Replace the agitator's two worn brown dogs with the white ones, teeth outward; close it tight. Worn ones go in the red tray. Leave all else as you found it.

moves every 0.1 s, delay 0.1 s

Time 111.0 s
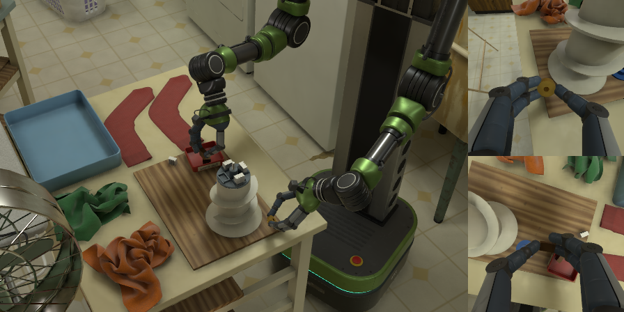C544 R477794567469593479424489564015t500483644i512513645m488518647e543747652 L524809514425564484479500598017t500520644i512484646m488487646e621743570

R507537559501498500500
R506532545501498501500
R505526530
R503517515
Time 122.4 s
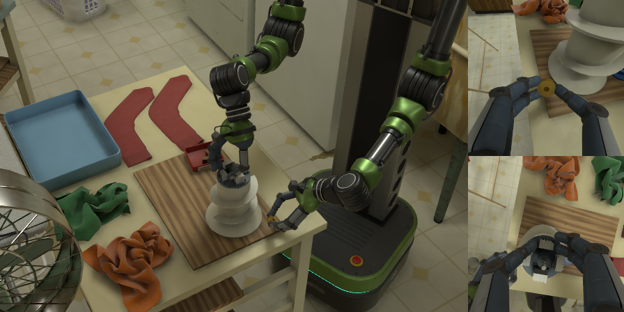C544 R491772525470593480428491568031t500475645i512523646m488524647e533738624 L524809514425564484479500598018t500520645i512484647m488487646e621743570

R475474551503501494500
R472482562505501493500
R472492567506502491500
R478510563507502490500
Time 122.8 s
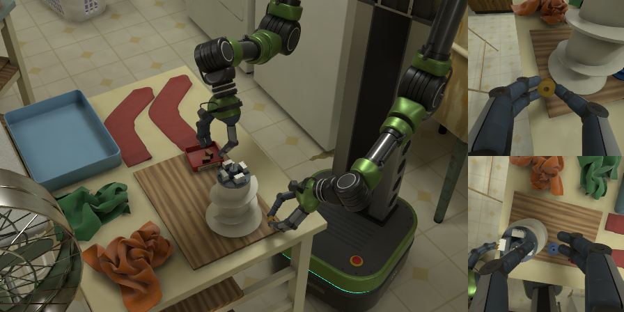C544 R483764543477596485428494569037t500472646i512526647m488526646e530740630 L524809514425564484479500598018t500520645i512484647m488487646e621743570

R489533552507502489500
R501552537507501490500
R511564522507501491500
R517570511506501492500
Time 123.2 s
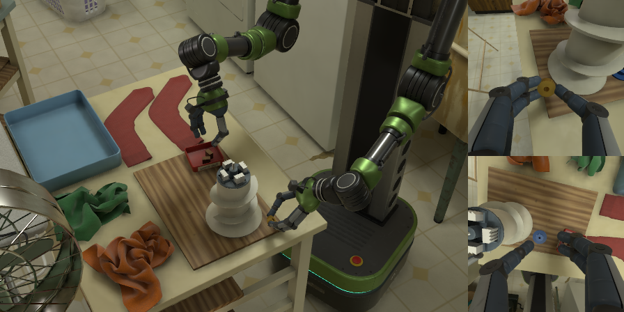C544 R481775557487599491429497570037t500472646i512526647m488526646e530742636 L524809514425564484479500598018t500520645i512484647m488487646e621743570

R520572505505501492500
R521571502505501493500
R520569501504501493500
R517559500503501495500
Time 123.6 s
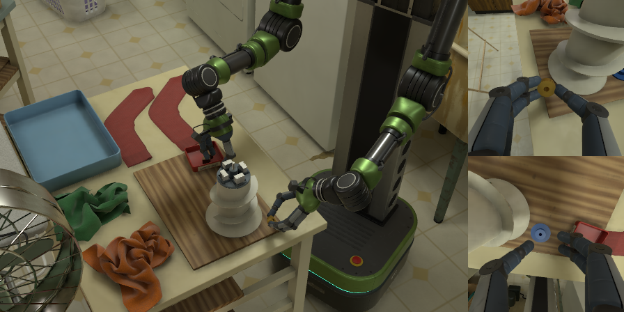C544 R487797558495600497429499571037t500472646i512526647m488526646e533743638 L524809514425564484479500598018t500520645i512484647m488487646e621743570

R512545500502501496500
R508529499
hold
R502506500
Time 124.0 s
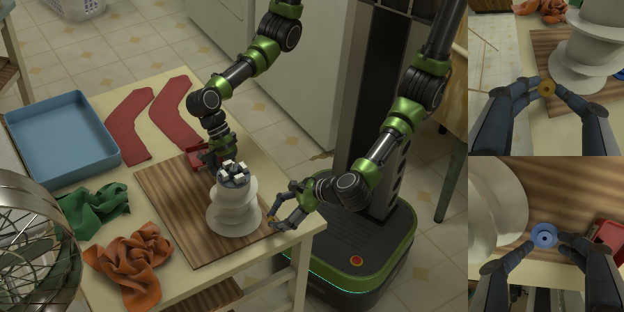C544 R490812558500600500430500571037t500472646i512526647m488526646e532743637 L524809514425564484479500598018t500520645i512484647m488487646e621743570

hold
hold
hold
R503504501500499500500
R504510501t500505500i500496500m500496500
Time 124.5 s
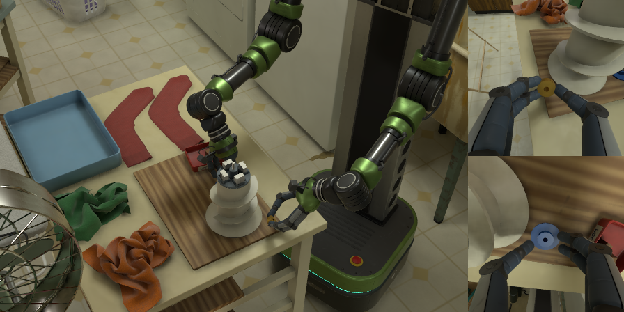C544 R491813558500600500430500571037t500472646i512526647m488526646e532743637 L524809514425564484479500598018t500520645i512484647m488487646e621743570

R505514501t500506500i500495500m500495500
R503514501t500506500i500495500
R502510500t500506500i500495500m500495500
Rt500504500i500496500m500495500
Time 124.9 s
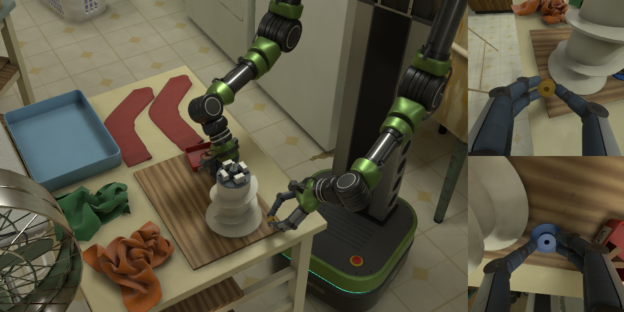C544 R492817558500600500429500571025t500479646i512521647m488521646e532743636 L524809514425564484479500598018t500520645i512484647m488487646e621743570

Rt500503499m500498500
Rt500507497i500495498m500496498
Rt500512495i500492497m500493497
Rt500512495i500491496m500491497
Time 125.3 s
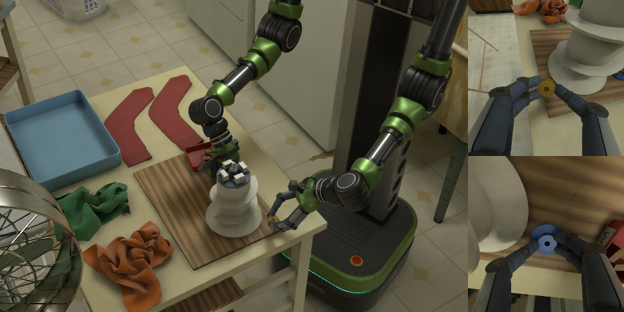C544 R492818558500600500429500571021t500482645i512519646m488520646e532742636 L524809514425564484479500598018t500520645i512484647m488487646e621743570

Ri500490497
R500499501
R500498501
R500492503
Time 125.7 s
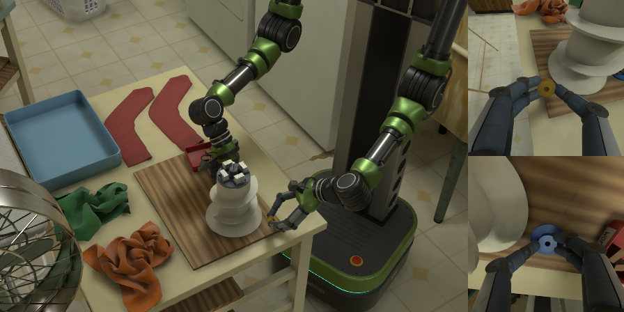C544 R492818558500600500429500571020t500482644i512519646m488519646e532742636 L524809514425564484479500598018t500520645i512484647m488487646e621743570

R500484504
R502470506
R505458506
R511446503
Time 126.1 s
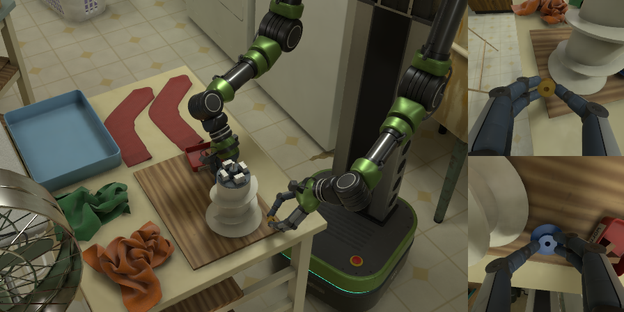C544 R492812559500600500429500571020t500482644i512519646m488519646e533743637 L524809514425564484479500598018t500520645i512484647m488487646e621743570

R517438499
R521433496
R524431495
R523430494
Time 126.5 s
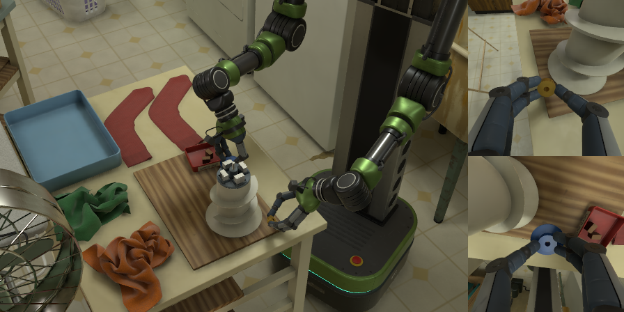C544 R497793558500600500429500571020t500482644i512519646m488519646e536744640 L524809514425564484479500598018t500520645i512484647m488487646e621743570

R523430491
R519432483
R514437473
R503451458
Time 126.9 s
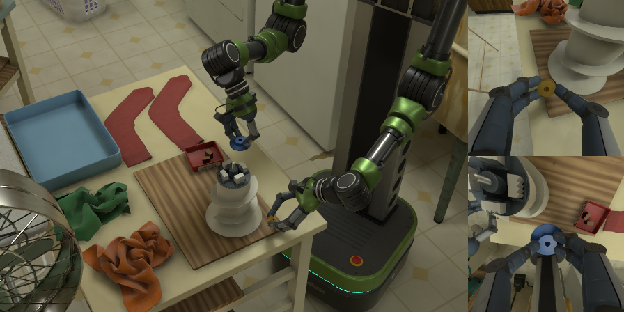C544 R504769553500600500429500571020t500482644i512519646m488519646e535743634 L524809514425564484479500598018t500520645i512484647m488487646e621743570

R494466447
R486483441
R484494444
R486504458499500500500
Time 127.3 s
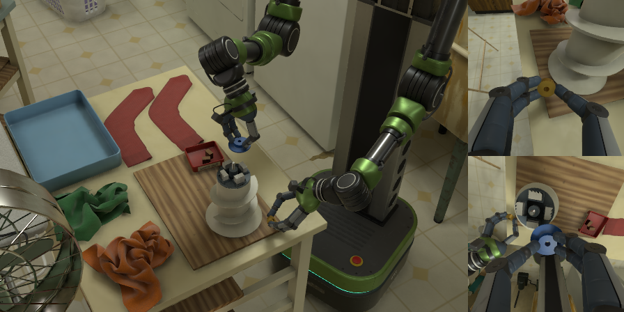C544 R501762538500600501429500571020t500482644i512519646m488519646e530737623 L524809514425564484479500598018t500520645i512484647m488487646e621743570

R491509474
R496508488
hold
hold
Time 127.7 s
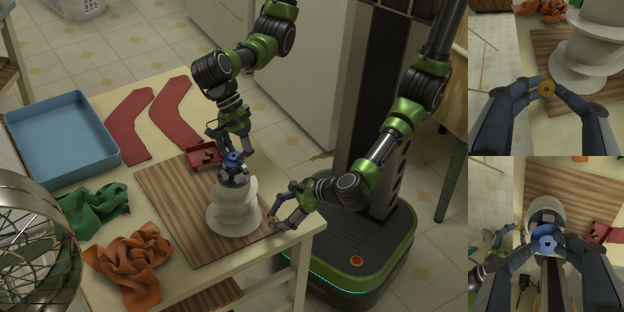C544 R498764529500600500429500571020t500482644i512519646m488519646e526732614 L524809514425564484479500598018t500520645i512484647m488487646e621743570

hold
hold
R500500501
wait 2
R500500502t500510497i500489496m500490497
hold
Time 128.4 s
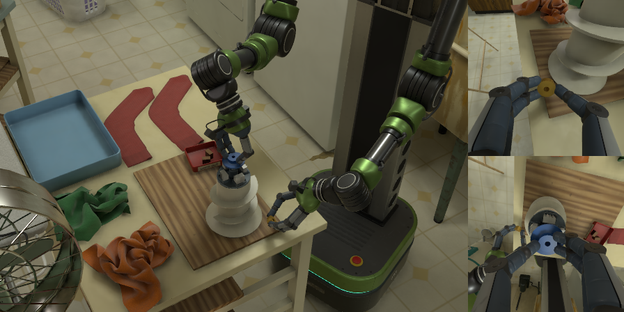C544 R498764529500600500429500571020t500482644i512519646m488519646e526732614 L524809514425564484479500598018t500520645i512484647m488487646e621743570

hold
hold
hold
R500500500499500499500
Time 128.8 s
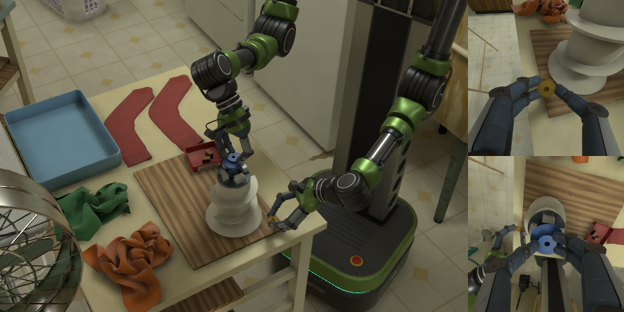C544 R498764529500600500429500571020t500482645i512518646m488518646e526732614 L524809514425564484479500598018t500520645i512484647m488487646e621743570

R500501500499500498500
R500503500
R500504501499500498500
R501505501
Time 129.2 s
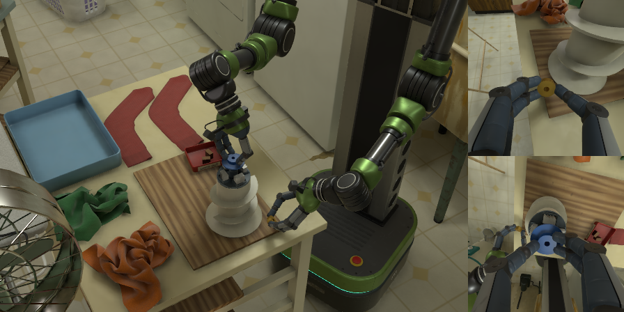C544 R498765529502600499429502571020t500482645i512518646m488518646e526732615 L524809514425564484479500598018t500520645i512484647m488487646e621743570

R501506501
R501507501
R501507501
R501507501
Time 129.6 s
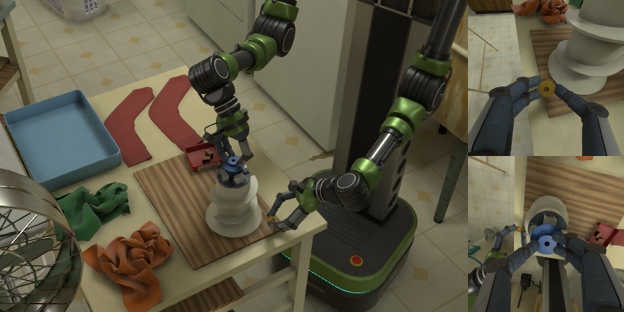C544 R498767529503600498429503571020t500482645i512518646m488518646e526732615 L524809514425564484479500598018t500520645i512484647m488487646e621743570

R501507501
R500507501
R500506501
R500505501
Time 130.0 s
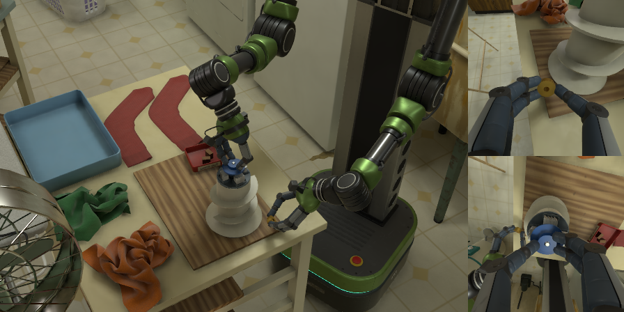C544 R498770529503600498429503571020t500482645i512518646m488518646e526732615 L524809514425564484479500598018t500520645i512484647m488487646e621743570

R501504501
hold
hold
hold
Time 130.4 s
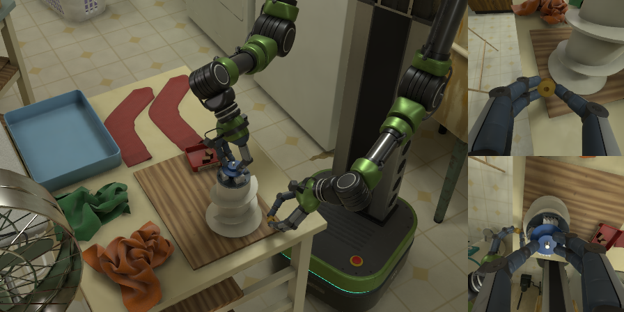C544 R498771529503600498429503571020t500482645i512518646m488518646e526733616 L524809514425564484479500598018t500520645i512484647m488487646e621743570

Rt500508497i500493498m500494498 Lt500492497i500508497m500506498
Rt500503499i500498499m500498499 Lt500488496i500511496m500508497
Rt500499500i500501500m500501500 Lm500509497
Rt500498500i500502500m500502500 Lt500487496i500512496
Rt500497500i500503500m500503500 Lt500488496i500512495
Rt500496500i500504500m500504500
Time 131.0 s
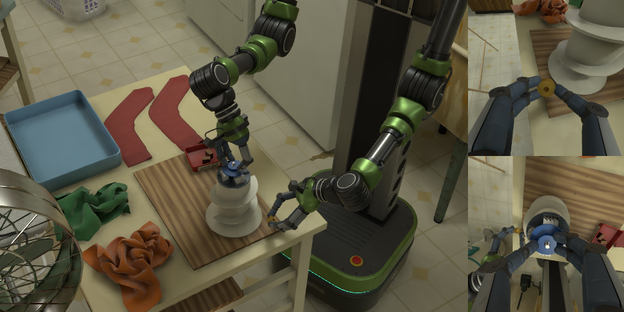C544 R498771529503600498429503571023t500480645i512520646m488520646e526733616 L524809514425564484479500598017t500520644i512485646m488487646e621743570

Ri500504500 Lm500510496
hold
R500499502499500501500t500496500i500506500m500504500
R500495502498499503500t500487500i500514500m500513500
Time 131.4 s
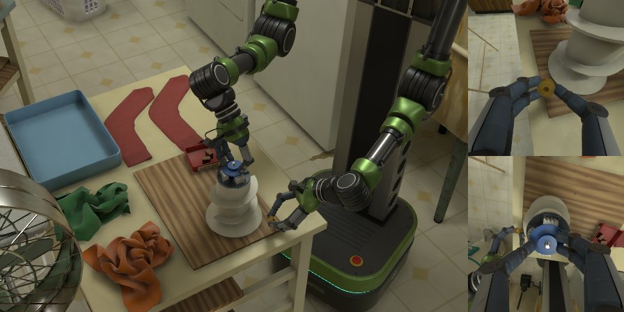C544 R498771529503600498429503571030t500476645i512523646m488523646e526733616 L524809514425564484479500598016t500520644i512485646m488487646e621743570

R501491502495498505500t500480501i500522501m500521501
R502491502491496509500t500474501i500525501m500526501
R502493502487494512500t500475500i500524500m500525500
R502495503484492514500
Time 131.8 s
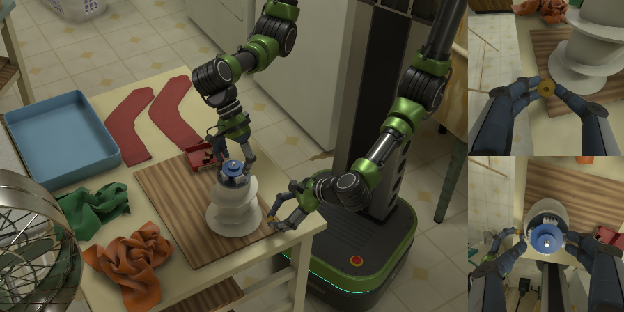C544 R498769529498600494428503569069t500457646i512543647m488543647e528734618 L524809514425564484479500598016t500520644i512485646m488487646e621743570

R502496503483491515500
R502497503482491515500
R502498503481492515500m500501500
R502499503481492514500
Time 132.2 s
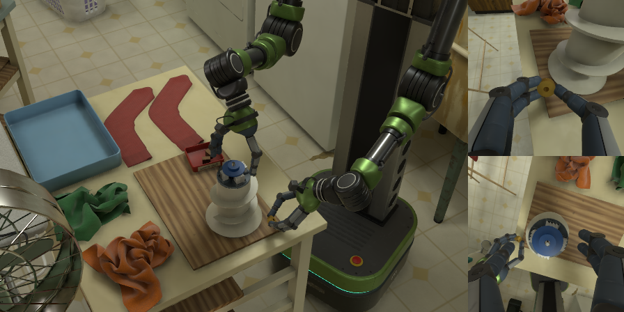C544 R498768529484596476422502562101t500440646i512558646m488559646e533739626 L524809514425564484479500598016t500520644i512485646m488487646e621743570

R501499503481492514500
R501498503480491514500
R501499503480491513500
R501499503480491512500
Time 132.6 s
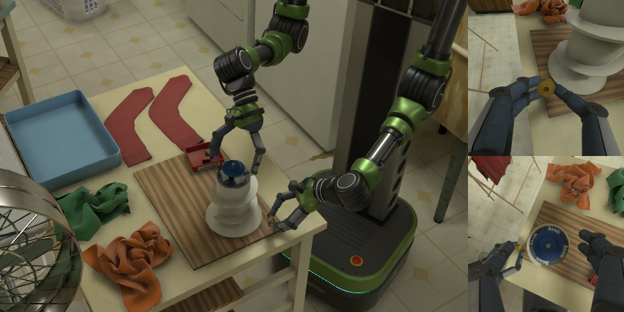C544 R498768529473585455416502554102t500440646i512559646m488559646e539744636 L524809514425564484479500598016t500520644i512485646m488487646e621743570

R501500503480492512500 L500498501
R501500503479492511500 L499491502500498499500
R501502503478491511500 L498481502501495497500
R500505504478491510500 L496464504502489494500
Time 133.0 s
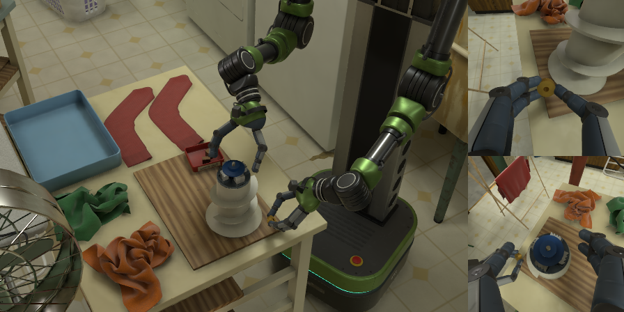C544 R498767529468569435411501545102t500440646i512559646m488559646e543746646 L524809514425565484478500598016t500520644i512485646m488487646e621744570

R500509504478491510500 L493448506503483491500
R500514504479492509500 L491435508504479488500
R500520504479492509500 L489427509505476487500
R500525503481493507500 L487424509507473486500t500486495i500513495m500511496
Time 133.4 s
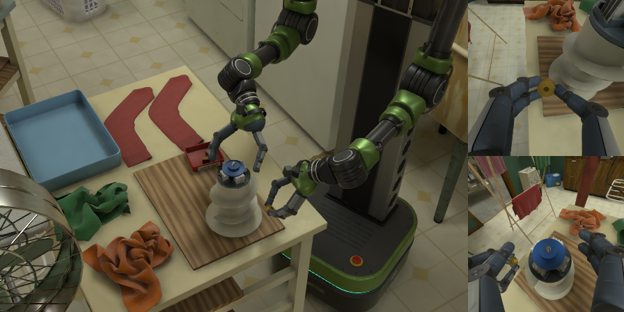C544 R498769529469549418407501536102t500440646i512559646m488559646e547747653 L522796515435571475464500593016t500520644i512485646m488487646e624745576

R499528503483494506500 L484425510510470485500t500484494i500515494m500513495
R499529503485495505500 L480432512513465484500t500482493i500517493m500514494
R502532503488495505500 L473438515516461484500i500516494
R500527502489496504500 L471455517519458484500t500482492
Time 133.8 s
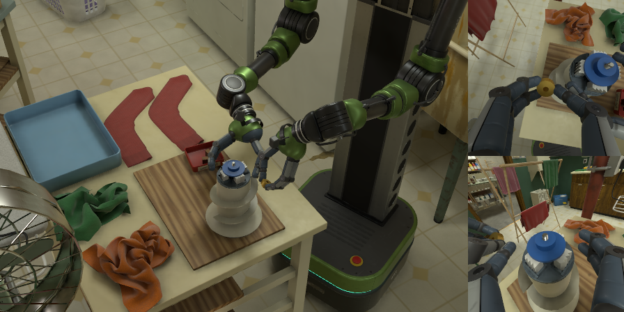C544 R498778530473530409404501529101t500441646i512559646m488559646e547748654 L518773517457583465438501578016t500519644i512484646m488487646e619744576

R500522502490496503500t500503500i500495500m500495500 L469468518521457486500i500516493
R500515502t500511500i500487500m500488500 L468481518523457488500
Rt500511500i500487500m500488500 L467490518524458491500
Rt500511500i500487500m500488500 L468496517524459494500
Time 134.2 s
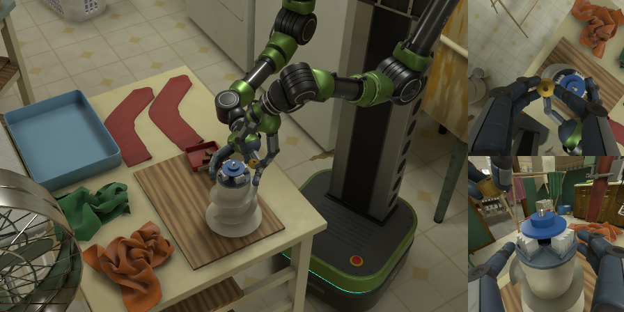C544 R498785530476518405403500524088t500447646i512551646m488552646e545747652 L508762523490596474407501538016t500518644i512484646m488487646e599736570

R502500501500500501500t500500499i500499500m500499500 L471501516523462496500
Rt500509500i500493500m500494500 L478506513518471498500
Rt500518499i500486500m500487500 L486509509512480500500
Rt500524498i500481499m500482499 L493508505
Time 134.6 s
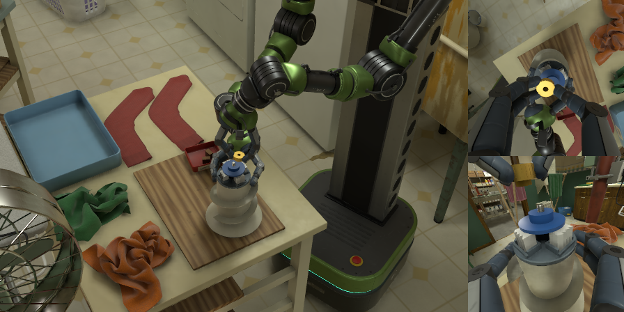C544 R497786530476517405403500524083t500449645i512549646m488549646e545747652 L499762528502600496400502501016t500518644i512484646m488487646e590731568

Rm500482499 L498505503503495501500
R501501501t500525498i500478499m500479499
R501502501
Rt500524498
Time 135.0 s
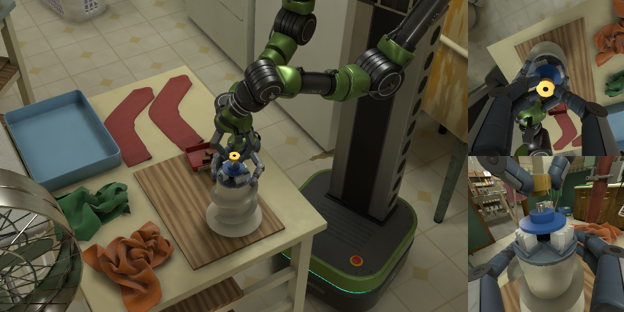C544 R498786530476517405403500525082t500450645i512549646m488549646e545747652 L498764529501600500400501494016t500518644i512484646m488487646e590731568

hold
R501502501500500500500
L501499500
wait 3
L501499500500500499500
L500501500501499497500
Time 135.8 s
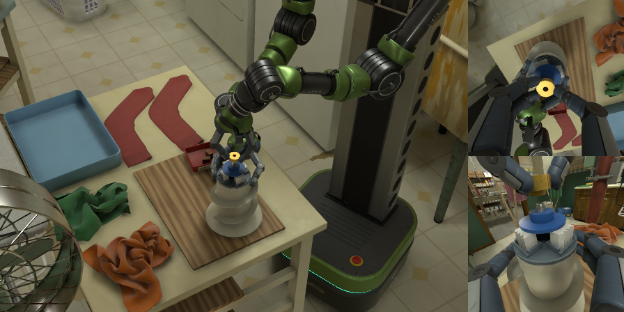C544 R498786530476517404403500525081t500450645i512548646m488549646e545747652 L498764529501600500400501494016t500518644i512484646m488487646e590731568

L499503501501499495500
L498504501
L499504501
L500504500
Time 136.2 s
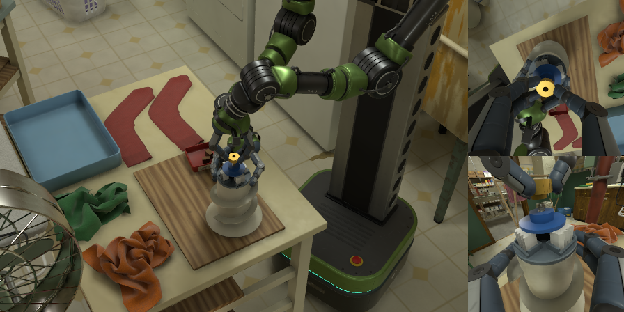C544 R498786530476517404403500525081t500450645i512548646m488549646e545747652 L498765529505600501400505493016t500518644i512484646m488487646e588729567

L501503500
L501503500
L501503500
hold
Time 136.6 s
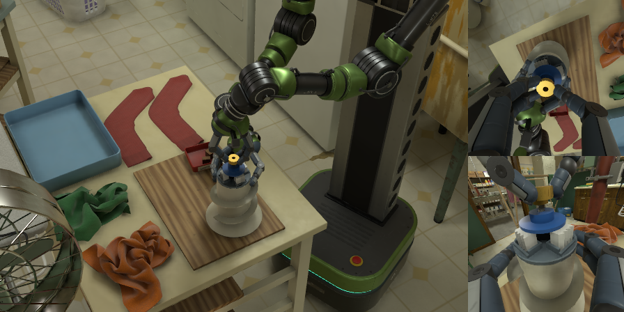C544 R498786530476517404403500525081t500450645i512548647m488549646e545747652 L497766529505600501400505493016t500518644i512484646m488487646e588729567

L501502500
hold
hold
L501500500501519500500t500484494
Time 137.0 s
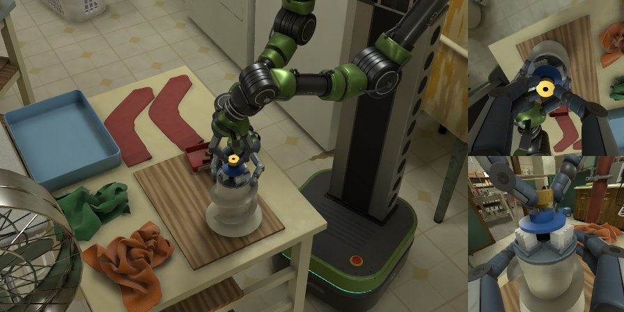C544 R498786530476517404403500525081t500450645i512548647m488549646e545747652 L497767529505600501400505493016t500518644i512484646m488487646e588729567

L502500500502538500500t500486495i500515494m500513495
L502500500504557500500t500488496i500513495m500511496
L501500500504568501500t500488496m500510496
L501500500505574501500t500489496i500512496
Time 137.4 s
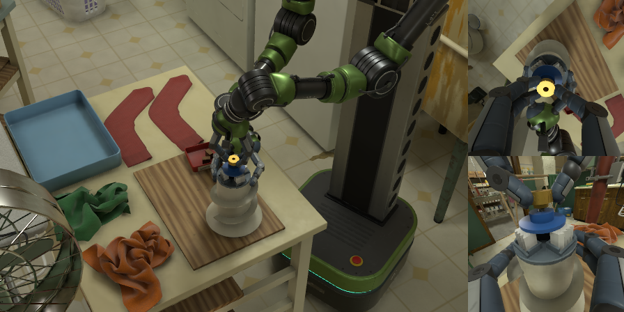C544 R498786530476517404403500525081t500450645i512548647m488549646e545747651 L498767529507600500406506532016t500519644i512484646m488487646e586727565

L501500501505576501500i500511496m500509496
L501500501505573501500t500489496
L501500501505563501500t500492497i500508497m500506497
L500500501504528501500t500497499i500503499m500502499
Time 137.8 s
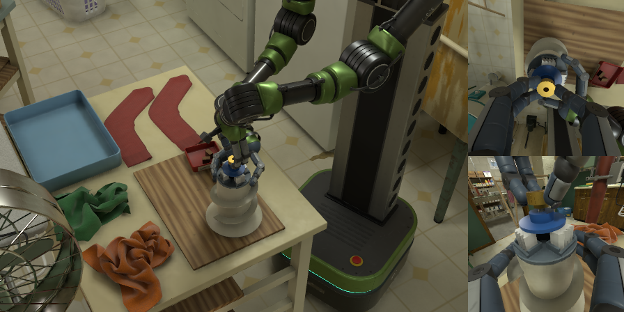C544 R498786530476517404403500525081t500450645i512548647m488549646e545747651 L498767529506600499457503590016t500519644i512485646m488487646e578717557

L500500501501489500500t500501500i500499500m500499500
L501500501498456500500t500502500i500498500m500498500
L501500501497437500500t500503500i500497500m500497500
L501499502497428500500t500503500i500497500
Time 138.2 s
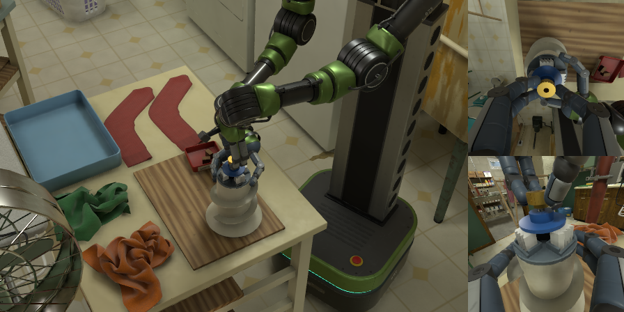C544 R498786530476517404403500525081t500450645i512548647m488549646e545747652 L498768529506600500450503586021t500522644i512483646m488484646e577715556

L501498502497425500500t500502501i500504500m500502501
L500498501496428501500t500497500i500504499m500502500
L500498501496438501500t500492498i500507498m500506498
L499498502498473502500t500487496i500509497m500508497
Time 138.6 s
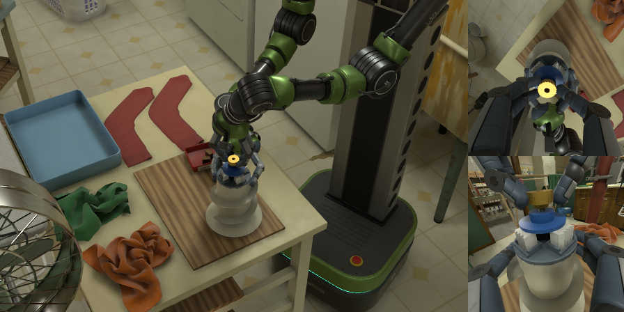C544 R498786530476517404403500525081t500450645i512548647m488549646e545747652 L498767529507600501402507517020t500522645i512484646m488485646e587728565

L500498501501511501500
L500498501503545501500t500491497
L501498500504564501500t500494499i500507498m500505499
L501499501504572501500
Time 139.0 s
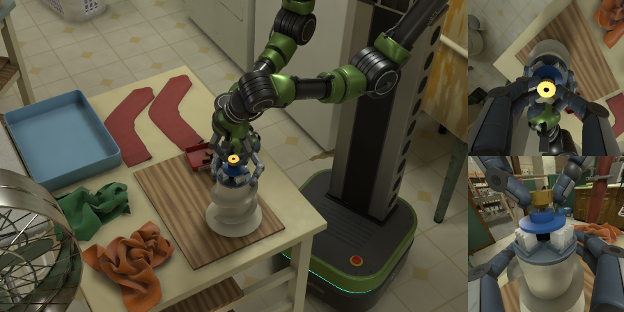C544 R498786530476517404403500525081t500450645i512548647m488549646e545747652 L498767529507600501409506542018t500521644i512484646m488486646e585725563

L501499501505575502500m500504499
L500499501505572502500t500492497i500508497m500505498
L501499501505562501500t500494498i500506498m500504499
L501498502503527501500t500498499i500502499m500501499
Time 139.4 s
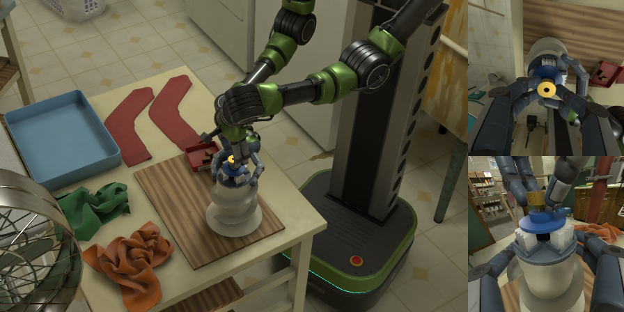C544 R498786530476517404403500525081t500450645i512548647m488549646e545747652 L498768529506600500457503590018t500521645i512484646m488486646e578717557

L501498502500489500500t500501500i500499500m500499500
L501499501498455500500t500503500i500498500m500498500
L501499501497437500500t500504500i500497500m500497500
R501502500 L501499501497428500500
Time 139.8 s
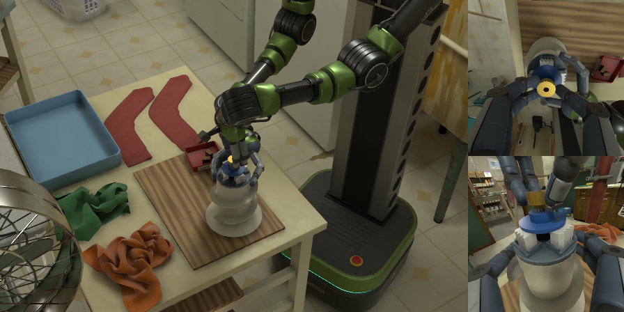C544 R498786530476517404403500525081t500450645i512548647m488549646e545747652 L498767529507600500441504581024t500524645i512482646m488483646e579719558

L500499501496425501500t500497500i500504500m500503500
L500499501496428501500t500490501i500504501
L500499501497438501500i500504500
L500499501499473501500t500500499i500501499m500501499
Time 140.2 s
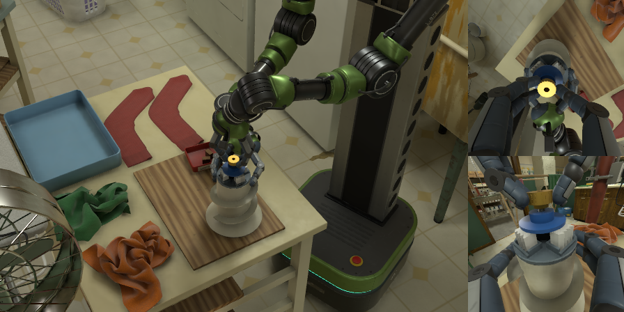C544 R498786530476517404403500525081t500450645i512548647m488549646e545747652 L498767529507600501403506525020t500522646i512483647m488485647e586726563

L501500500501511501500t500496497i500505498m500505498
L501500500502545501500t500491495i500509496m500509496
L501499500503564501500t500490496m500508497
L501499500504572501500t500489496i500511496m500508497
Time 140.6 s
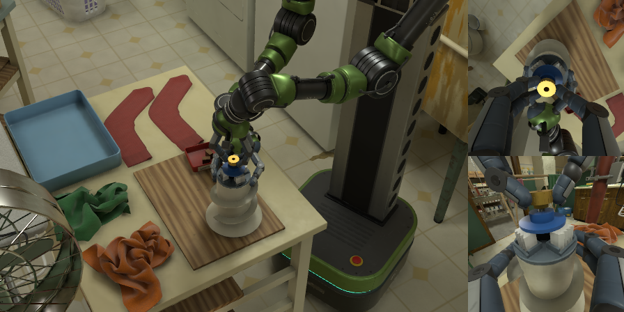C544 R498786530476517404403500525081t500450645i512548647m488549646e545747651 L498768529507600501406506533018t500521645i512484646m488487645e586727564

L500499500505575501500i500510497m500507498
L500498500506573501500
L500498501506563501500t500492498i500507498m500505499
L501498501504528501500t500497499i500503499m500502499
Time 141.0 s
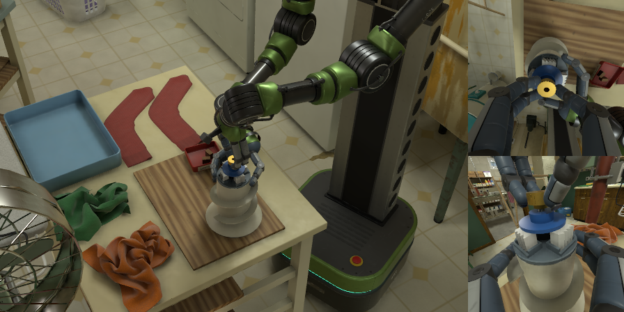C544 R497786530476517404403500525081t500450645i512548647m488549646e545747651 L498768529506600500464503593018t500521644i512484646m488487646e576714556

L501498502501489501500t500501500i500499500m500499500
L501499501498456500500t500502500i500498500m500498500
L501499501497437500500t500503500i500497500m500498500
L501499501496428500500i500498500
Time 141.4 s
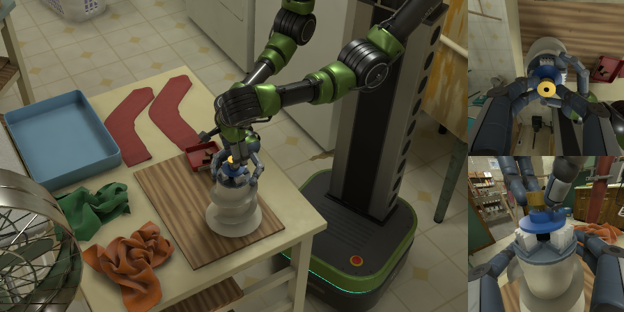C544 R497786530476517404403500525081t500450645i512548647m488549646e545747652 L498767529506600500449503586022t500523645i512482646m488484646e577716556

L501499501496426500500t500501501i500503501m500499501
L500499502496428501500t500501501
L500499502497438501500i500505500
L500499502499473502500t500496499i500502499m500503499
